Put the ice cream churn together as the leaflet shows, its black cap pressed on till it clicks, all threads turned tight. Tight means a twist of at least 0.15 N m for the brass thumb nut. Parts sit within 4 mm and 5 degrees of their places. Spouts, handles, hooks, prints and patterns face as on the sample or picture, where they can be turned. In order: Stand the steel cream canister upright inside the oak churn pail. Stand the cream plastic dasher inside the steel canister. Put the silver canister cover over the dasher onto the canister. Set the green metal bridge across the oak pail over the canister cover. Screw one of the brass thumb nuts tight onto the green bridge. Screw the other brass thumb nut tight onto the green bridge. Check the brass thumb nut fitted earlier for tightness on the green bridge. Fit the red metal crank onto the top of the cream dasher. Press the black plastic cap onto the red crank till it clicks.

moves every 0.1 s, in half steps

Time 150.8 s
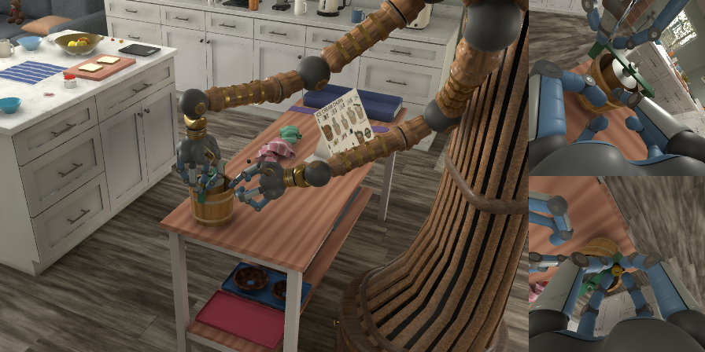C530 R451723625503599510401502515028t500477678i523499678m501525679r475502678e537648673 L475733640408531523470405508015t500501678i534500632m500466632r466500632e634668642

R502500500499452496500 Lt500496498
Rr500499500
R502498498500498500500
hold
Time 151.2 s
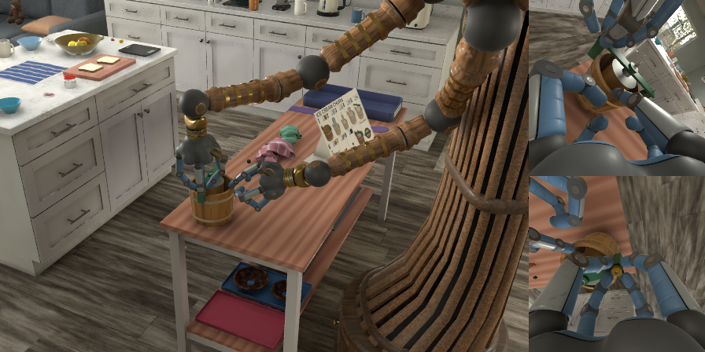C530 R451723625503599510400504494029t500476678i524500679m501525679r476500678e536648674 L475733640408531523470405508015t500500679i534500632m500466632r466500632e634668642

R502498500500500500500t500501501i498500500m499498500r501500501
Rt500504501i495500500m499495500r504500501
hold
Rt500506500i494500500m500494500r506500500
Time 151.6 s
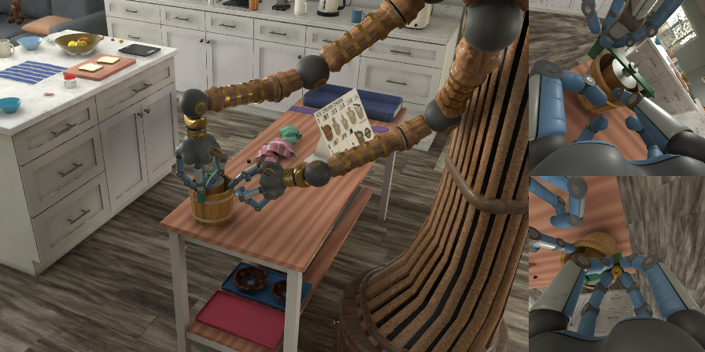C530 R451723625503599510400504494023t500479679i521500679m500522679r478500680e536648674 L475733640408531523470405508015t500500679i534500632m500466632r466500632e634668642

Rt500506499i494500499m500494499r507500499
R502500498t500506500i494500500m500499500r502500499
Rt500501500i497500500m500500499
Rt500506497i492500496m500490495r511500495 Lt500496499
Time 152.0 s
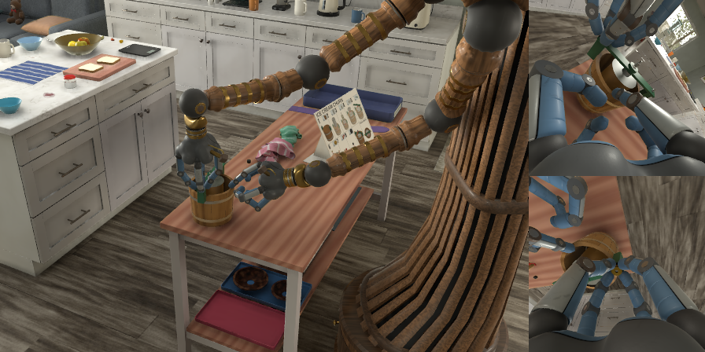C530 R451723625503599510400504494018t500483680i516500680m500521680r479500680e536648674 L475733640408531523470405508015t500500679i534500632m500466632r466500632e634668642

Rt500511492i484500489m500480489r521500489
Rt500517490i477500485m500473485r528500484 Lt500496498
Rt500516490i478501486m500473484r526501484 Lt500497498
Rt500515491i479502487m500474485
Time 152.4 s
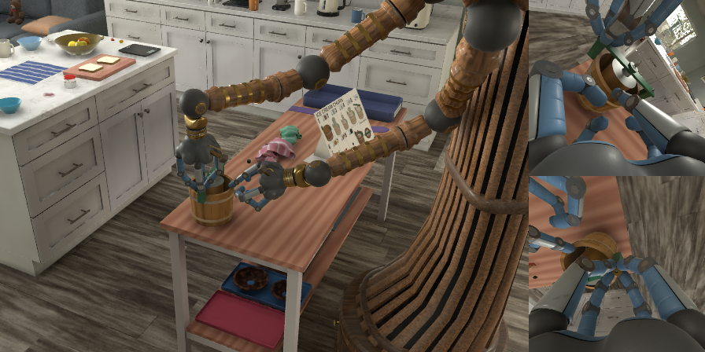C530 R451723625503599510400503494015t500485678i514499678m500520679r481498679e536648674 L475732640408531524470405508015t500500679i534500632m500466632r466500632e634668642

Ri480502487r526503485 Lt500498499
Lt500497498
hold
Lt500497498
R502500500500512500500 Lt500496498
R502500500500528500500
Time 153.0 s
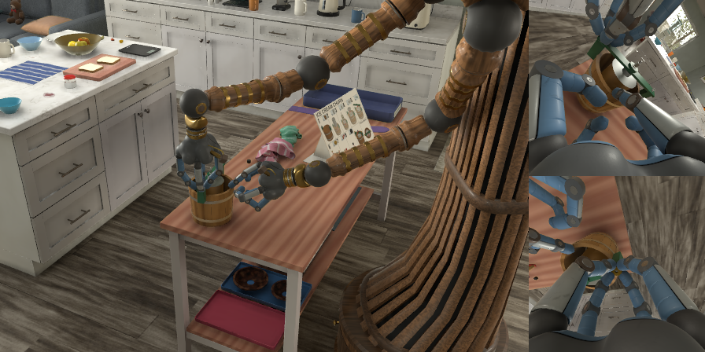C530 R451723625502599510400503498015t500485678i515499678m501520679r481499679e537648674 L475733640408531524470405508015t500501679i534500632m500466632r466500632e634668642

R500500500502534500500i480504487m498474485r525503485
R500500500502536502500
R502500500502536502500
R502498500500534502500i479506486m493475485r525499485
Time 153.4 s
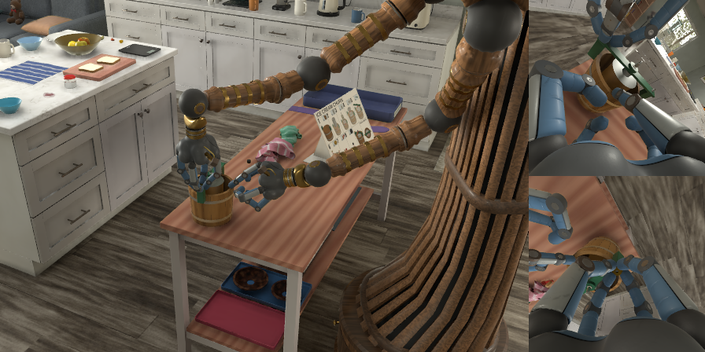C530 R451723625503599510403501524013t500485678i515498678m504519679r482503679e537648672 L475733640408531523470405508015t500501679i534500632m500466632r466500632e634668642

R502498500500524502500t500513492i480506487m492477486r523497486 Lt500496497
Rt500509495i485507491m492482490r517495490
R502498498t500510495i484507491m491481489r518495490
Rt500512493i482507489m491478487r521494488
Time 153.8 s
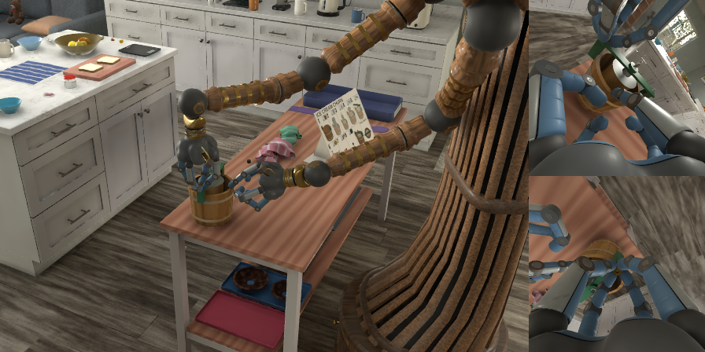C530 R451723625503599510406500534014t500485678i515498678m503519679r482503679e537649672 L475733640408531523470405508015t500501679i534500632m500466632r466500632e634668642

Rt500514491i478508486m491475484r524494485
R502498498500508500500
R502498498502518502500
R502498498501522504500t500514492i479508487m491476485r524493486 Lt500495498
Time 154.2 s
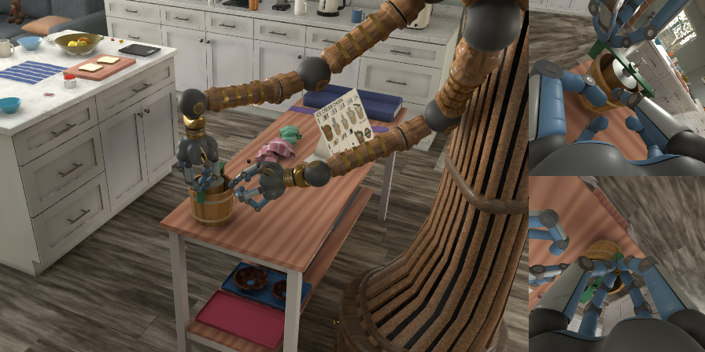C530 R450723625503599510409499542013t500485678i515499678m503518679r482503679e537648672 L475733640408531523470405508015t500501679i534500632m500466632r466500632e634668642

R502498498501524504500e496496499
R502498498500516502500i479509487m490476485r524491486
hold
Ri480510487m488475485r524489485 Lt500496498
R504498499500502500500 Lt500497498
